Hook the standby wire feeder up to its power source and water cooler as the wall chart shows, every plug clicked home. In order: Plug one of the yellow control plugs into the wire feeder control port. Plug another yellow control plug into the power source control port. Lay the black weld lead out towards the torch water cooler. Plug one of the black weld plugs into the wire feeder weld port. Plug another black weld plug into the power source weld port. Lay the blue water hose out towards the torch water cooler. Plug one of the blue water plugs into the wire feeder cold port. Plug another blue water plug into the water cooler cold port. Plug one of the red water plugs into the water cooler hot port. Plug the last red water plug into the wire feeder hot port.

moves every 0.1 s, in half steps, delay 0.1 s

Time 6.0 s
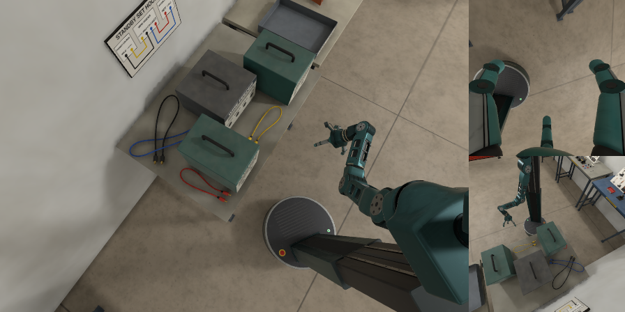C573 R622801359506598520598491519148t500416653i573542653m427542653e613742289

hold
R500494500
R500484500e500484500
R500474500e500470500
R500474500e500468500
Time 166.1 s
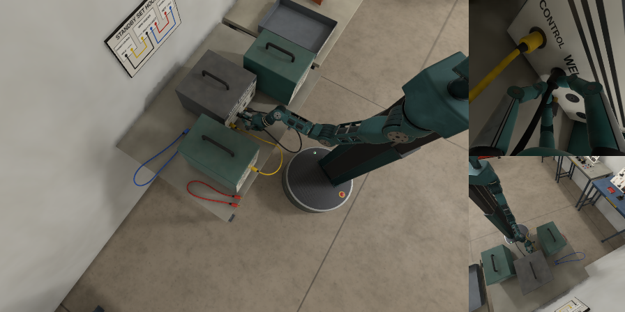C573 R505812400432556548527458587013t500493652i524514652m492505653e605765354

R505500498t500498498i489494496m502499496
Rt500484500i497498499m488507499
R508498497t500481500i499500500m485509500
R509496495t500482500m484509500
R506496496t500492500m491505500
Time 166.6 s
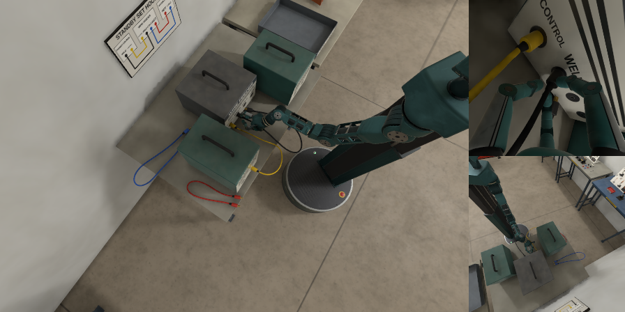C573 R506812399432556547527459587034t500474652i523513652m479512652e606766353

R502498496t500498500m497502500
hold
hold
hold
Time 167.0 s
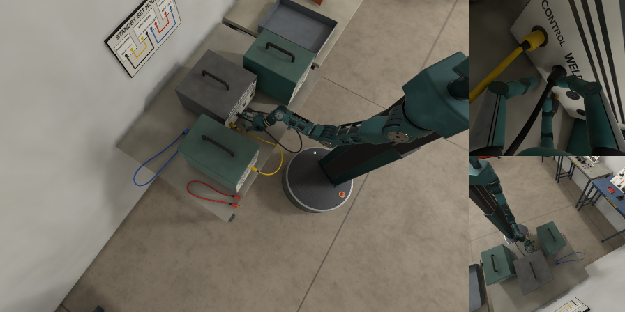C573 R506812399432557547526459587039t500472652i523513652m476514652e606766353

R502470501
R506444500498498499500
R524444504498494499500m501500500
R543466511499490497500
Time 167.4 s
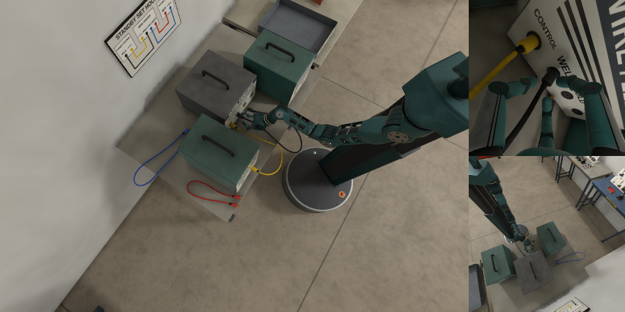C573 R507804399432557546525459588038t500472652i523513652m476514652e608766353

R549500533499486497500
R545532553499486497500
R534550553499490497500
R520548536500494500500
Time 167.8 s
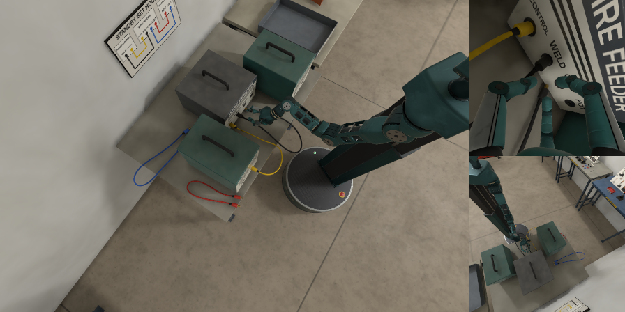C573 R517806406429559539517460590038t500472652i523513652m476514652e611766357

R508530516500496500500
hold
hold
hold
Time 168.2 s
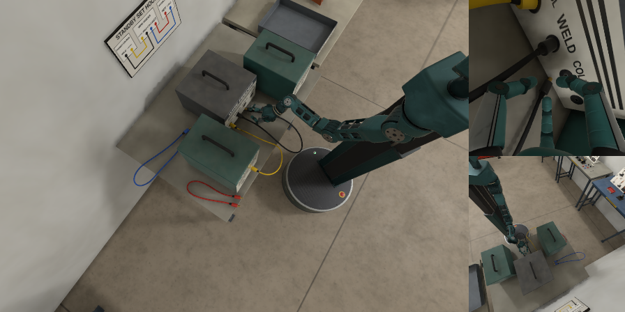C573 R518811410428559537514460590038t500472652i523513652m476514652e611766359

hold
hold
R491504527
R483510551t500501501
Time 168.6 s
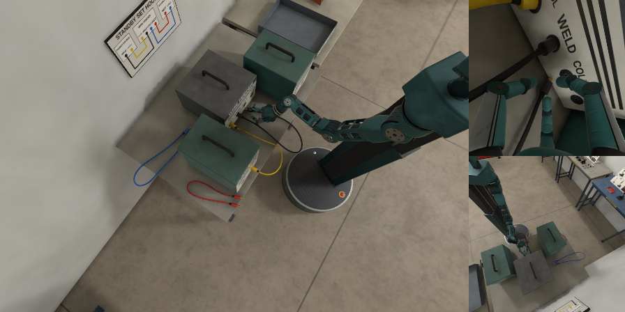C573 R518811410428559537514460590038t500472652i523513652m476514652e610765360

R481526555
R487542536
R495544517t500500499
R500534504t500504499i498499500m502499500
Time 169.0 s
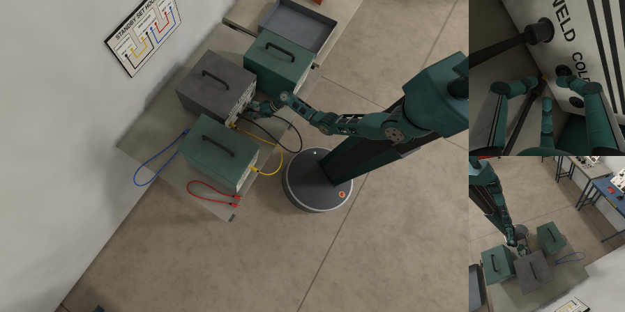C573 R515818419428559537514460590037t500473653i523513652m476514652e603759369

R503520499t500510499i493496500m506496500
R500510500t500511500i490494500m510494500
R500508500501500498500t500499500i494496500m507496500
Rt500504497i495497496m506497496
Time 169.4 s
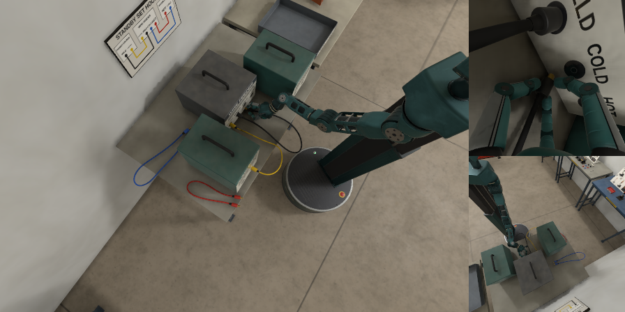C573 R515821419428558538514460590025t500480653i516510653m481511653e603758370

R498508499t500511493i490494492m513492491
Rt500516492i485491489m518489488
Ri486492492
hold
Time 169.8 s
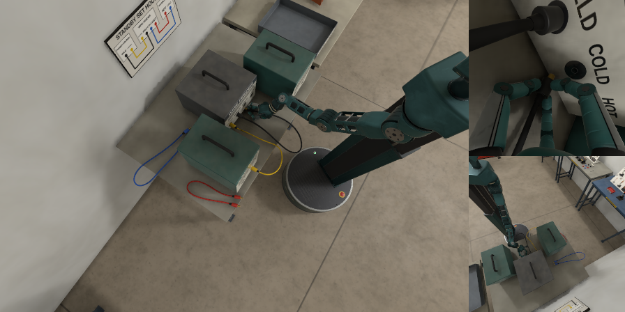C573 R515822419428558538514459590021t500480651i514508649m482510651e602758370

Ri487492493
Ri488493493
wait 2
R506488496
R512468492500502500500
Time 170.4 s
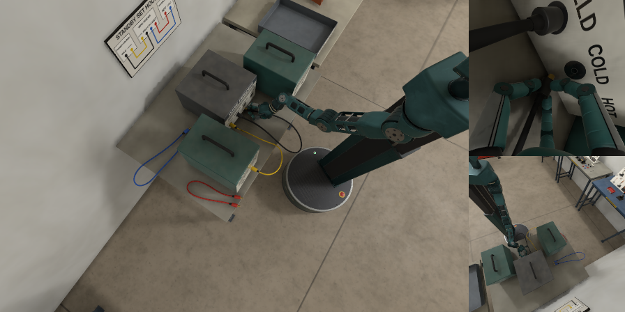C573 R515821419428558538514459590021t500480651i513508649m482510651e603758369

R520440484504502502500t500512494i494496497m514491492
R528426470507502503500t500510495i498498499m511493494
R536430446510502506500t500511495i497497499m512492494
R541446422511502509500t500513494i495496497m514490492
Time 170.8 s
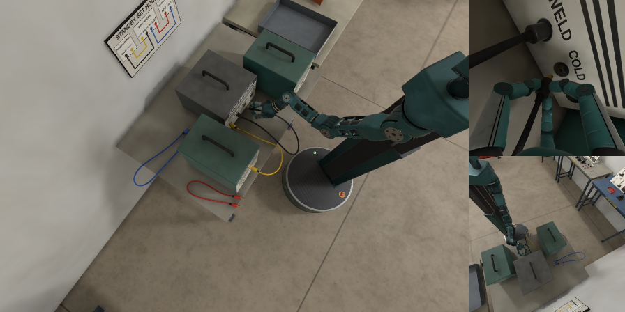C573 R520809415428556541516456589020t500480651i512507648m482511651e613766359

R544464404513498510500t500514493i493495496m516489490
R544476399512494512500t500515493i492494496m517488490
R543486397512490512500i493494496m517488490
R541492396511488509500i493494496m517488490
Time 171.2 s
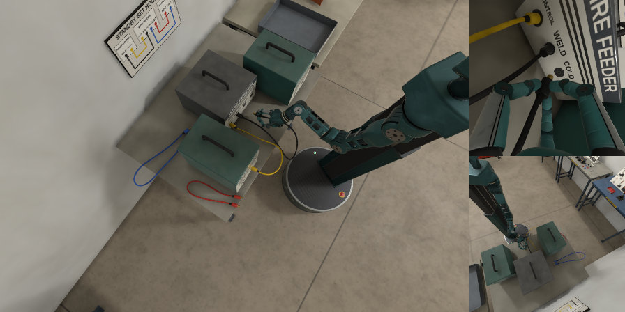C573 R529802396423547544518450585019t500480651i511507649m482511651e628773342

R541496396511484509500i493494496m517488490
R539498395510480508500i493494496m517487490
R535498395508480506500t500513494i496496498m514489492
R531498394509482504500t500510495i500498499m510490494
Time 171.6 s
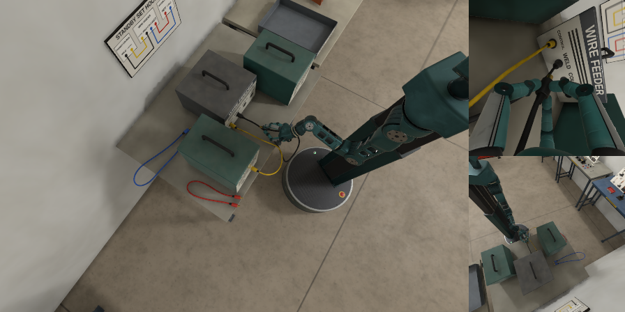C573 R537801374416540537511445583019t500480651i511507649m482511651e644774330

R523500393507484503500t500511495i499497499m512490493
R516500390507486503500t500513494i497496498m514488492
R505500389507490503500t500515493i494494497m516487490
R499500389506494502500t500516492i493494496m517486489
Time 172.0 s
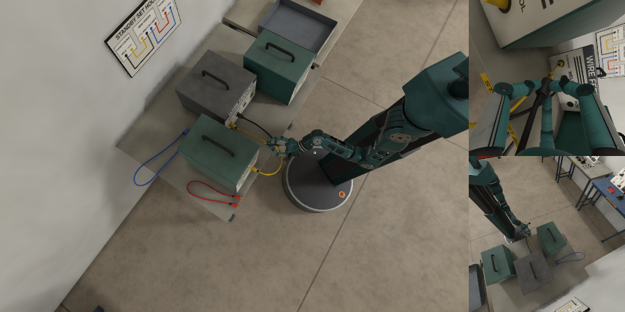C573 R541800351412536531504440580020t500480651i512507649m482511651e657772329

R487500391506496502500i494494496m516486489
R476498390506496502500i494494496m516486489
R463500391506498502500i494494496m516486489
R455502395506498502500i494494497m516486490
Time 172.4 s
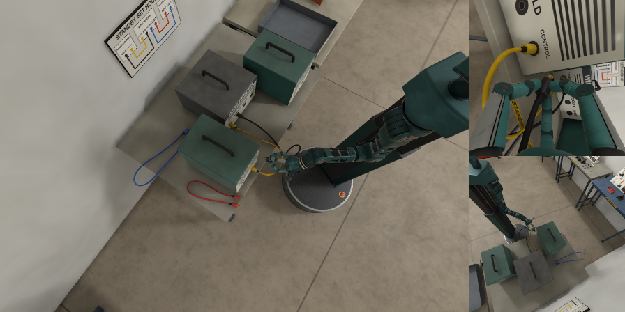C573 R537800326410532531503435576019t500480651i512507649m482510650e653773337

R449502399506500502500i495494497m516486490
R447504402504504500500i495494497m516486490
R446508410502512494500i495494497m516485490
R447510419501520492500i495494497m516485489
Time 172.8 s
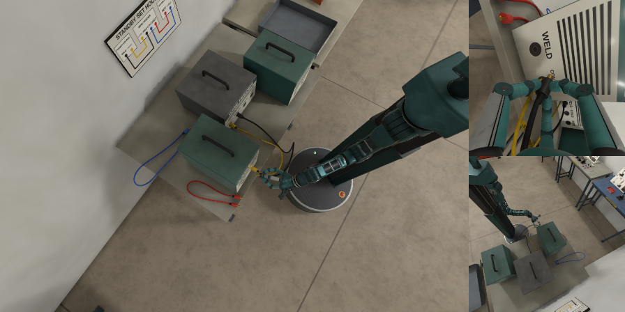C573 R527801308411530534505433574019t500480651i512507649m482511651e635774331

R453514441498528488500i495494497m516485489
R462518462494532484500i495494497m516485489
R468522484492534484500i495494497m516485489
R472524499491534485500i496494497m516485489
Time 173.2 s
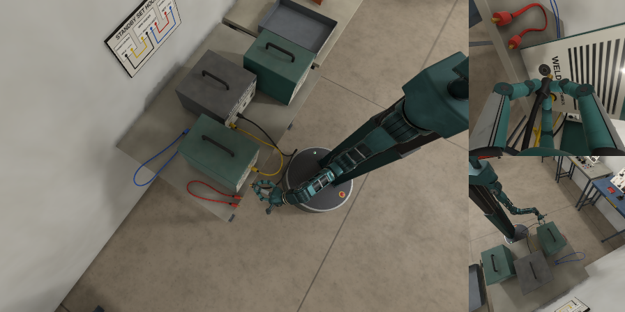C573 R518805297423538550514433573019t500480651i512507649m482511651e617770318

R475526507490530487500i496494498m516484489
R478522510491526490500i496494498m516484489
R486514507494516493500i496494498m516484489
Ri496494498m516484489
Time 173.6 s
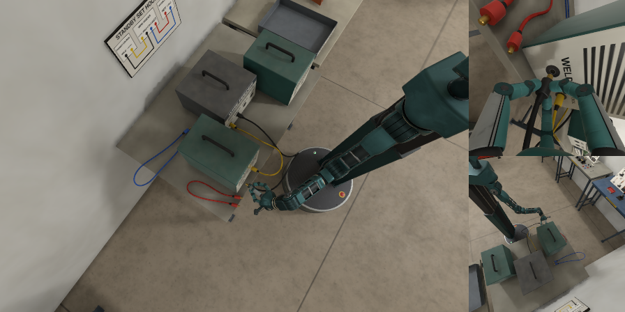C573 R513810299438547563524435572019t500480651i512507649m482511651e608766313

Rt500517491i497494497m516484488
Ri497494497m516484488
R500500500i497495497m516484488
R493498506500502500500i497495498m516484488
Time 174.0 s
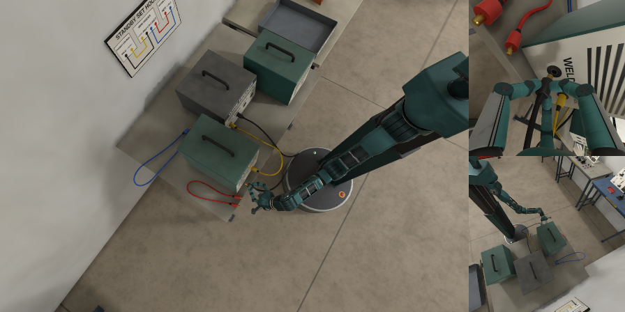C573 R513810299438548563524436573019t500480651i512507649m482511651e608766313

R487496510502504501500i497495498m516484488
R488496508i497495498m516484488
R491498505i497495498m516484488
R492498503i498495499m516484488
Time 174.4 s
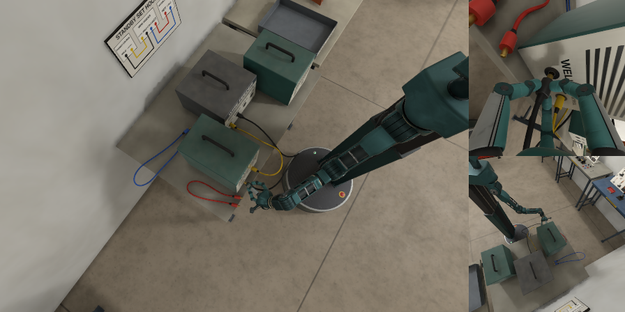C573 R511810301439547564526435572019t500481651i512507649m482511651e606765312

R492500503i498495499m516483488
R492500503499504502500i498495499m516483488
R492502503501506503500i497495499m516483489
R490500502501506503500i498495498m516483488
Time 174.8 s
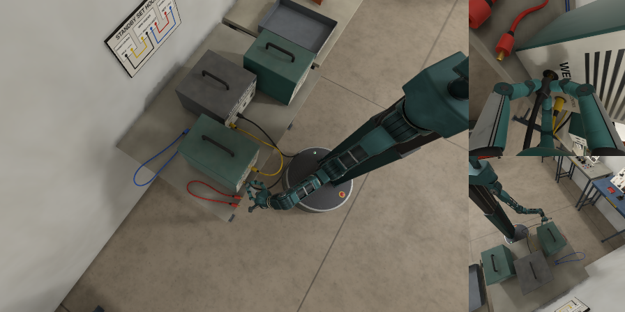C573 R510810302440546565527435571019t500481651i512507649m482511651e604764312

R492500503501504503500i498495498m516483488
R492500503i498495498m516483488
Ri498495498m516483488
Ri498495499m516483488
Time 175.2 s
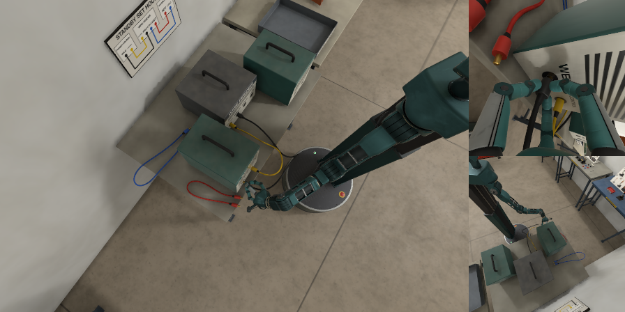C573 R509810302440545567530435570020t500481651i512507649m482511651e603764311

Ri498495499m516483488
Rt499515492i498495499m515483489
R489498506i499496499m514483489
R485500509t500511495i499497500m512489493
R491500505t500504499i500499500m504496498
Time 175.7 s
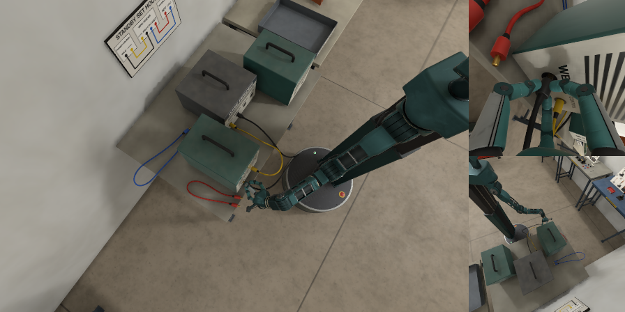C573 R508810302440545567530435570020t500481651i512507649m481511651e603763311

R503498499t500499500i501500500m500500501
R506498496500498500500t500499500i501501500m499500500
R509500495500496500500t500498499i502501500m499500499
R514502493500494500500i503501500
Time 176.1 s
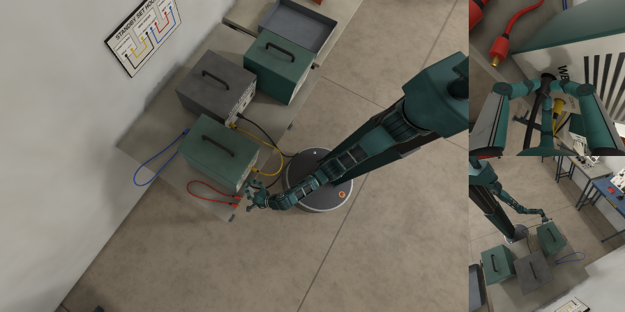C573 R508810302440545566529435571024t500478651i513508649m479512652e604764312

R517504490499492497500m500500499
R519508491499492497500
R518514494499492497500t500498502i503502503m499501502
R513518499t500500502i502501503m501500502
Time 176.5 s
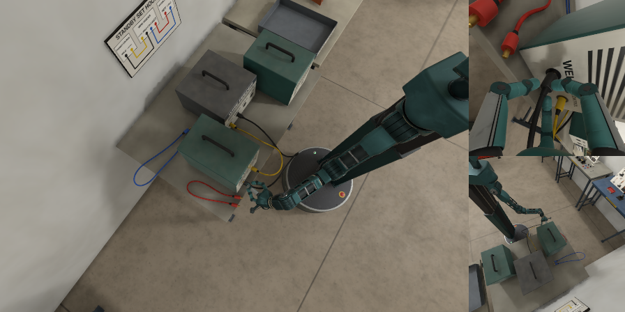C573 R512811300437546562524435573028t500477651i516509650m479512651e608766313

R508520501500496500500t500501501i505503502
R506516502t500504500m504498500
Rt500504500m505497500
Rt500504501i499500500
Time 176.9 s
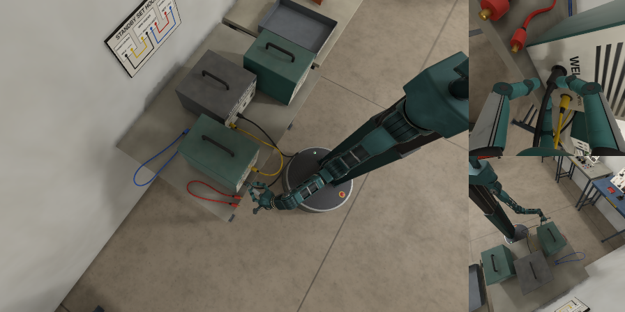C573 R513813300435546561522435573029t500480652i524514653m481511652e609767314

Rt500504501i499500500m504497500
Rt500505500m505497500
Rt500506500m505497500
Rt500506500m505497500
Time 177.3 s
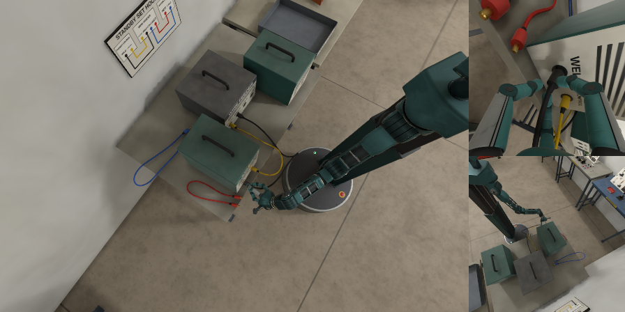C573 R514813300435546561522435573022t500485653i524514653m487508653e609767314

Rt500505500i499500500m505497500
Rt500506500m505497500
Rt500506500m501499500
Rt500506500m500500499
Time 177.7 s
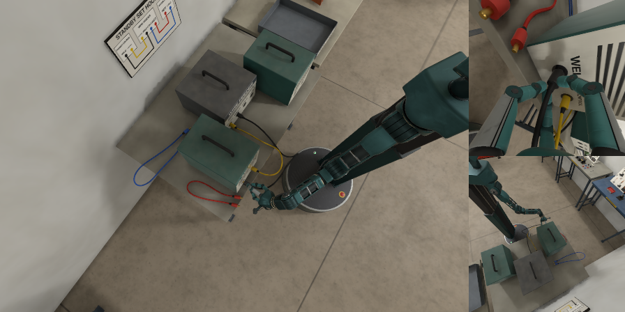C573 R514813300435546561522435573015t500492653i525514652m490506654e609767314

Rt500506500
R497502503499502497500t500506497i493496498m510494496
R497496501495504491500t500511493i486492494m517490491
R495492502491506485500t500515490i479488491m522487487
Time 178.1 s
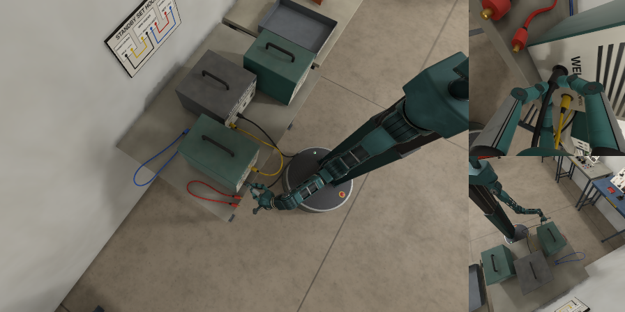C573 R514813299436548561522436574013t500495653i525514652m491505653e609767314

R484492508492506488500
R473498517
R467502523
R461504527499500497500i480489492
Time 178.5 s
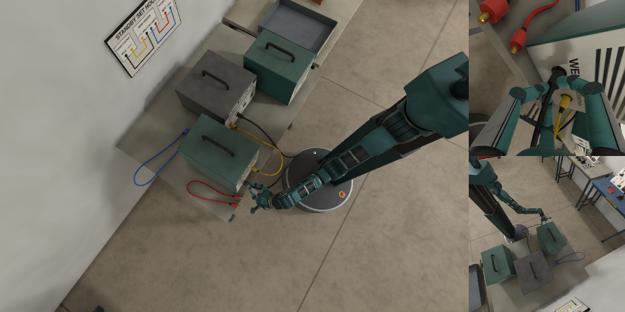C573 R513812299440553560520437575011t500496652i524514652m491505653e605765313

R458504528
R462504528
R474502522
R487502516
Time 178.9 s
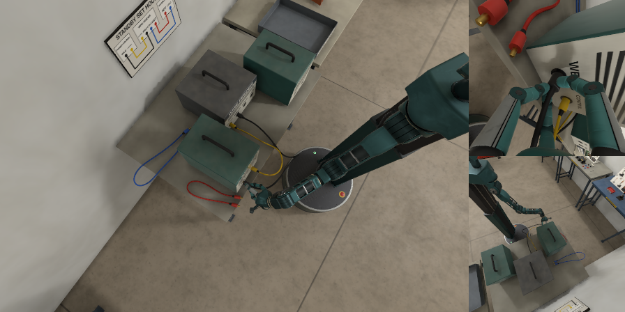C573 R512812300440553560519437575011t500496652i524514652m491505653e605765313

R495502511
R501502507
R501502507
R501500507
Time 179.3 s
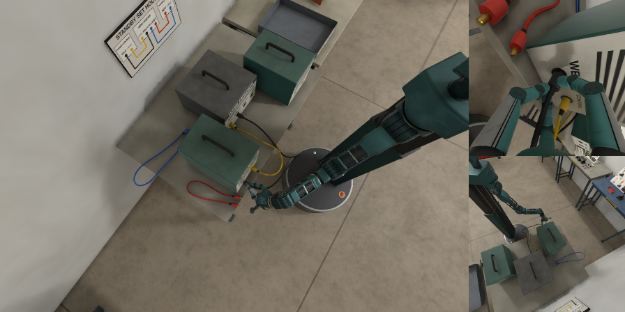C573 R512812299440553560519437575011t500497652i525514652m491505653e606766314

R501500507
R500500504
hold
hold
R501502503500502500500t500512492
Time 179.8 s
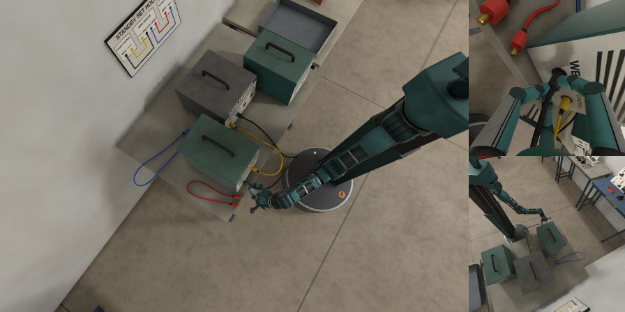C573 R512812299440553560519437575011t500497652i525514652m491505653e606765313

R500502500500500500500t500504496i484491494m512493491
R502502501500500500500t500489500i492495498m497502497
R502500501502500501500t500482501i498499500m487508499
R503502499503500503500t500478501m486508499
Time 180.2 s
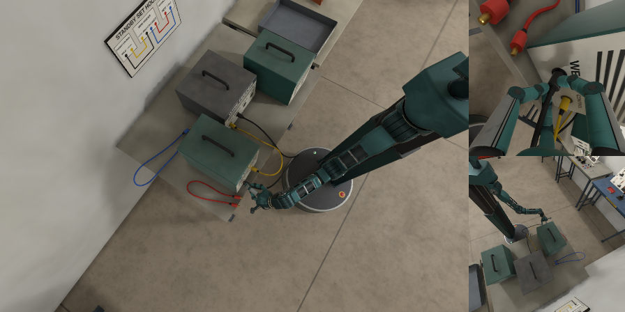C573 R512812300439552560520437575017t500492651i524514652m488507653e606766313

R504502500502498505500t500485501m487507499
R504504500502498505500m494504500
R506504502504498506500t500503501m502499501
R505506504502500505500m503498501
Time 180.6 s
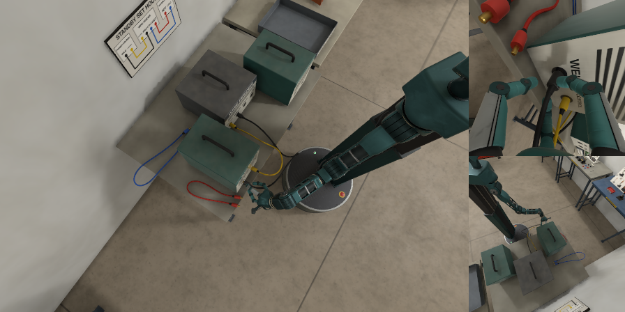C573 R513813299437549560521436574039t500473652i524514653m475514652e608766314

R505508504501500503500t500505500i499500500m504498500
R503506503t500506500m505497500
Rt500506500m505497500
Rt500505500i498499499m505497500
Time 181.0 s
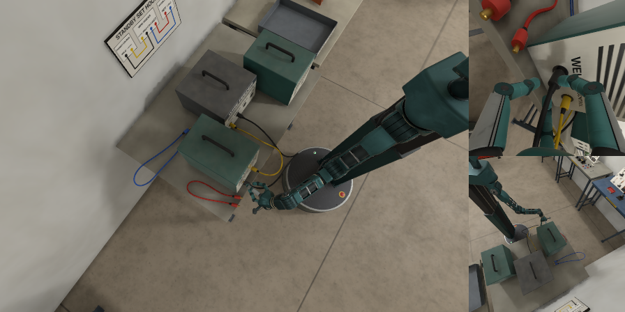C573 R513813300435547560522436573032t500480653i526515653m480511653e609767314

Rt500506500m505497500
Rt500506500m505497500
Rt500506500i499499500m505497500
Rt500506500m505497500
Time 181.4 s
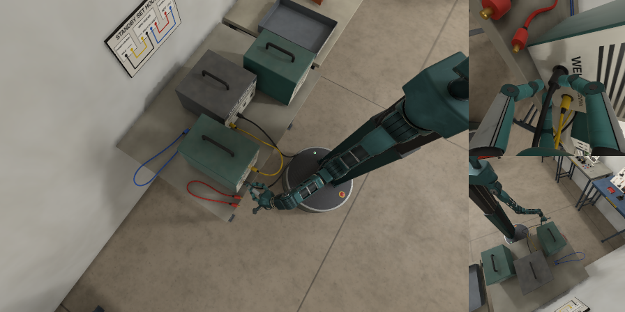C573 R513814300435547560522435573023t500488653i527515653m486508653e609767314

Rt500506500m505497500
Rt500506499m506497499
Rt500506499m506497499
Rt500506499m506497499
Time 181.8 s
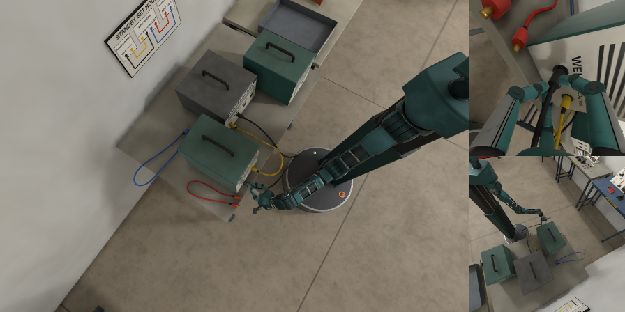C573 R514814300435547560522435573015t500494653i527516653m491505653e609767314

Rt500502499i495497499m504498498
Rt500507496i488493496m511494494
Rt500509495i486492495m512493492
Ri486492495m513492492
R498498499496504494500t500510494i485491494m514492491
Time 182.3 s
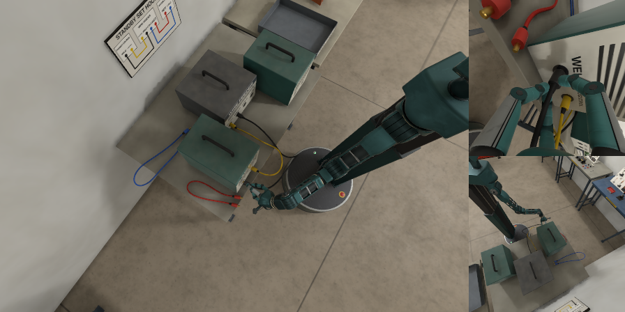C573 R513814300435547560522435573012t500496652i526515653m492505653e609767314

R496494500494508489500t500511494i484491494m515491491
R484494506493508491500i483490493m516491490
R474498515t500512493i482489493m517490489
R465502522t500513492i481489492m518489488
